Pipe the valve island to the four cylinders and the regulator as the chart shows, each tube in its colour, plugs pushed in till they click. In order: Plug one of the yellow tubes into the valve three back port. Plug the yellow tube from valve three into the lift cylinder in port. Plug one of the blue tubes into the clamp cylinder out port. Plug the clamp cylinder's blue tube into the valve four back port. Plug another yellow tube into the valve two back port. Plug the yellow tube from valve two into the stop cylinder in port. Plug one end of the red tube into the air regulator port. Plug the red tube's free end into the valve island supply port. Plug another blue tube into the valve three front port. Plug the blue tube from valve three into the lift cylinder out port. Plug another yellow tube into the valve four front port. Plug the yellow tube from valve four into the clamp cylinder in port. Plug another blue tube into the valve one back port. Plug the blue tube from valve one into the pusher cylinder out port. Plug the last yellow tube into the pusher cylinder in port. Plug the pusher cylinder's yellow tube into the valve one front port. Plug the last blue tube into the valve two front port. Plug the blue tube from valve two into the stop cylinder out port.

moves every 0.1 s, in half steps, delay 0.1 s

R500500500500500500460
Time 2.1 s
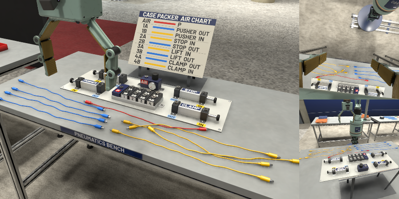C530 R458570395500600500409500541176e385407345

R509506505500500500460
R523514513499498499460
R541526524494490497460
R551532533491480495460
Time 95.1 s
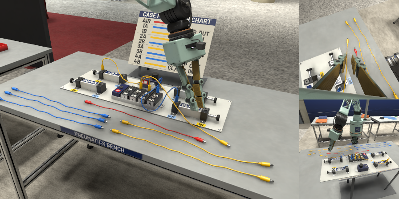C530 R550613444532589469421507439021e440490402

R528536488467488480500
R526538486468488482500
R522538488474490484500
R515534489481492488500
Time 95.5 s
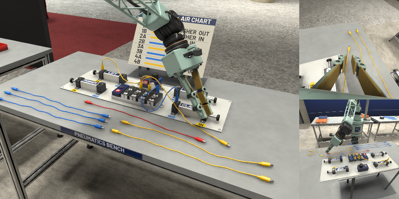C530 R556620440545576453427501432021e440503409

R510528493490496493500
R508524494
R506514497
hold
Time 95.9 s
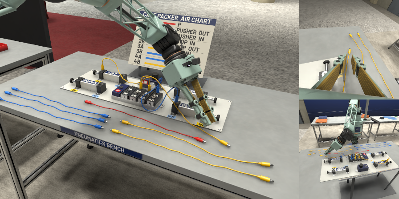C530 R559625438549571449428500430021e442509410

hold
hold
hold
R512508487
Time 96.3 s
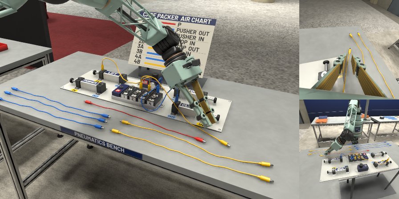C530 R559626438549571450429500430021e441509410

R524514474
R537522460500502500500
R541524459
R539528460500502500500
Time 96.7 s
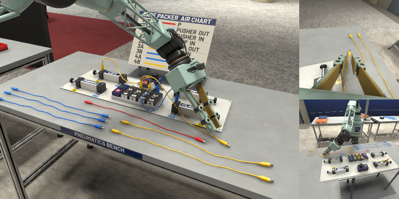C530 R565629432549571449428500431021e446513407

R530528468
R519524479500500497500
R511520488
R504514496
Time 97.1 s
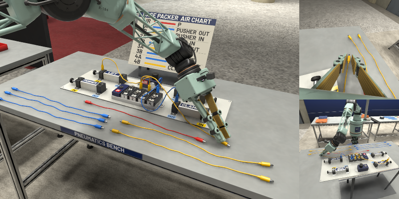C530 R570635426548571448427500432021e450518404

hold
hold
hold
R500500500500500500490
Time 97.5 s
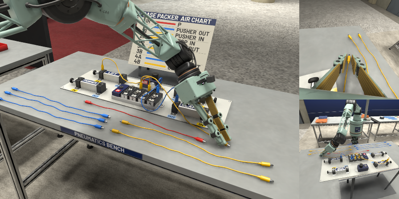C530 R571636426549571449427500431021e450518404

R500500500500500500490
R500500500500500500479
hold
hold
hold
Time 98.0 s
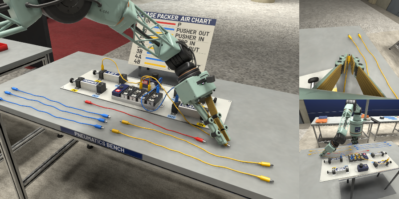C530 R571636426549571448427500431012e450518404

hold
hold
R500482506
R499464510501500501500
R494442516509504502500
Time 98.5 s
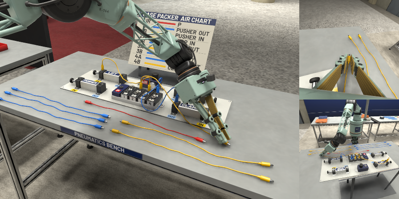C530 R571632427549571449427500431013e449516404

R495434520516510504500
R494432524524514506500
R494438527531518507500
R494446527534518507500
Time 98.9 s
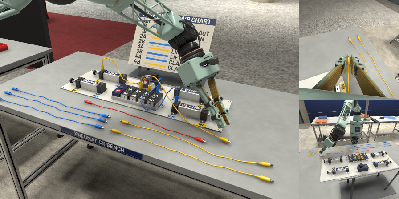C530 R569618432543579457421509439000e448505401

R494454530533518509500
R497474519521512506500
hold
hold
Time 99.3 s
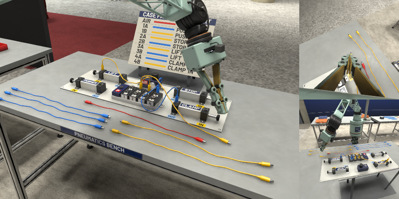C530 R568612436537587466416515448000e449500397

hold
hold
R492514500500500500521
R485526502497498500500
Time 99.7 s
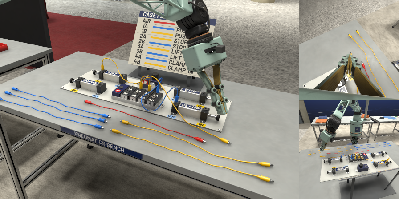C530 R568613436536587466416515448000e449499397

R483526506489490498500
R485522508480482495500
R485518508476480494500
R485518508476478494500
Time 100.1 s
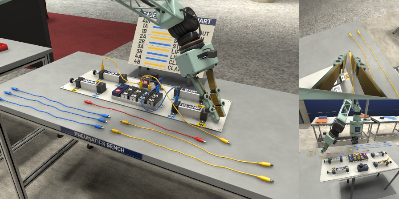C530 R564618437543581460423510437021e445501402

R486518506476478494500
R486518506476480494500
R485524508480484495500
R485524505487490496500
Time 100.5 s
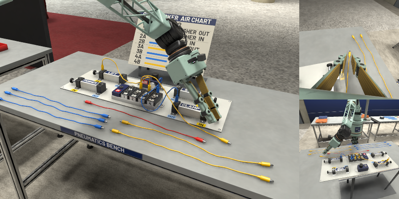C530 R561622439552573455433501426021e441502408

R487520502494494497500
R487516502
R493508502
hold
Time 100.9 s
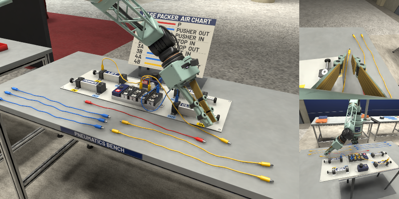C530 R559625439554571454435500424021e440503409

hold
hold
hold
R514508488
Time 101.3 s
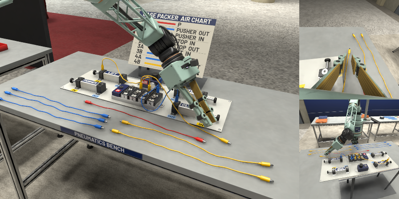C530 R559626439554571454435500424021e440503409

R527516476500502500500
R540524466
R544524464
R541526464500500500500
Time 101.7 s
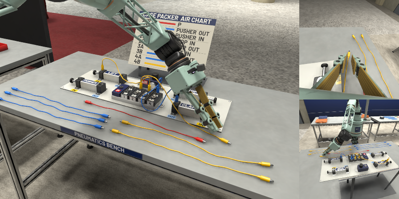C530 R567630433553571454434500425021e445509406

R533528473
R521524484
R512520490
R504512496
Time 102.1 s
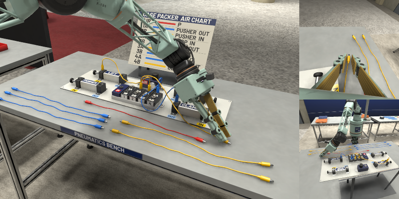C530 R572635428552571453434499425021e449514404

hold
R500500500
hold
R500500500500500500490
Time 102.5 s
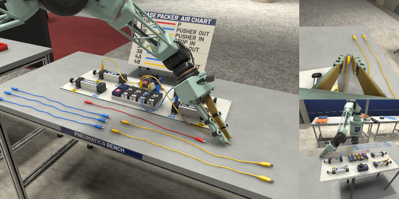C530 R572636428553571454434500425021e449514404

R500500500500500500490
R501500501500500500479
hold
R500500500
hold
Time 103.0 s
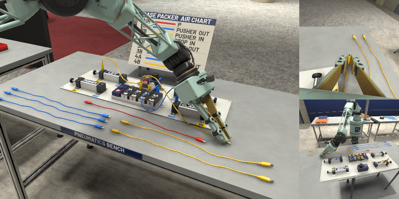C530 R572636428553571454434500425012e449514404

hold
hold
R499482504
R496462510501502501500
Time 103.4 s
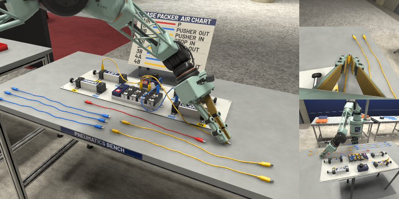C530 R572635428553571454434500425012e449513404

R494442516509506502500
R495436520517510505500
R495436523524516506500
R494438527530518509500
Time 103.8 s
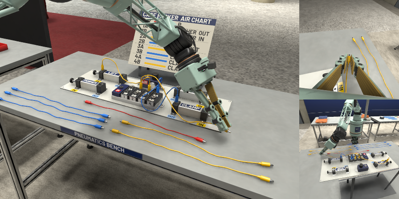C530 R571621433549576458429507430012e447504402

R496448528533520509500
R493454529534520510500
R493462531534518510500
R491464530534518510500
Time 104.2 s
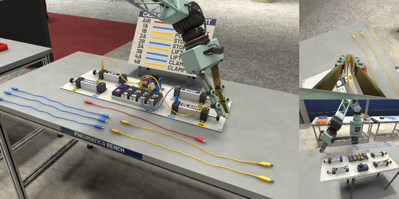C530 R569611439539587471419517444012e448496397

R491470530536520508500
R491474530536520508500
R491476530536518508500
R491480530536518508500
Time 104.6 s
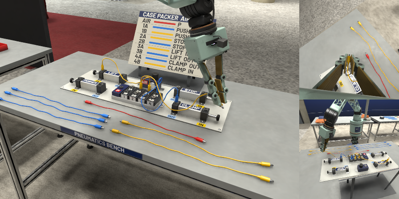C530 R567605446532594487411525462012e448490391

R491482530536518508500
R489484530534518510500
R488488527537520510500
R490490529537520510500
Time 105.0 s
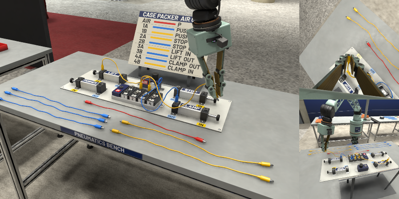C530 R565601452526596506406527482012e449483385

R487490529536518508500
R487494532536518508500
R487496529536518508500
R487498529536518508500
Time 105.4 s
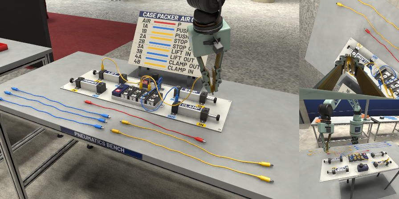C530 R562600459524594526403524502012e448477380

R486502533536518508500
R487500535536518508500
R489506536536518508500
R490512537536518508500
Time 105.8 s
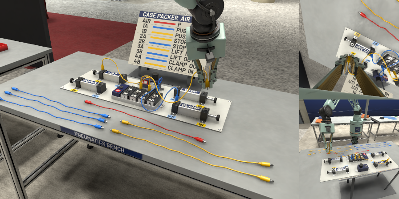C530 R559600466524586544404516521012e448473376

R495516538534518507500
R497518538533518506500
R505528542531516507500
R512536546530516506500
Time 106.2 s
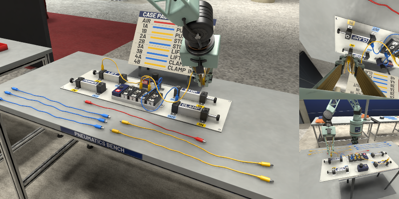C530 R558604475527576559407505536012e450475376

R519544550521510503500
R522544553511504500500
R523540549
R519534542
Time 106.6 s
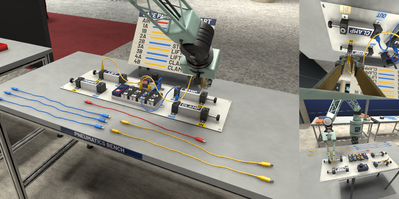C530 R563613486528571564409499540012e454488381

R516526533
R514522529
R511518524
R508514518
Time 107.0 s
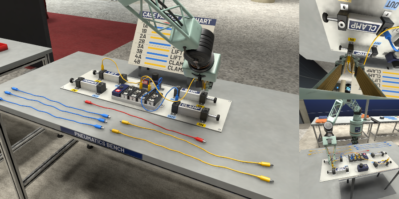C530 R566618492528571565409499541012e456496384

R503508511
hold
R501500501
hold
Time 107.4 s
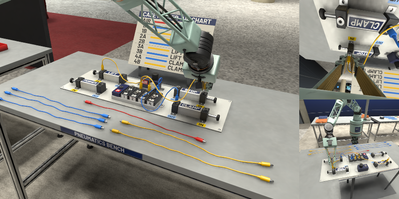C530 R566618494529570565409500541012e456498385

hold
hold
hold
R499502499
R499506499
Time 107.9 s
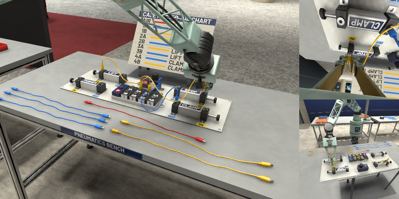C530 R566619494529570565409500541012e456498385

R500510500
R499512501
R499510501
R501510499
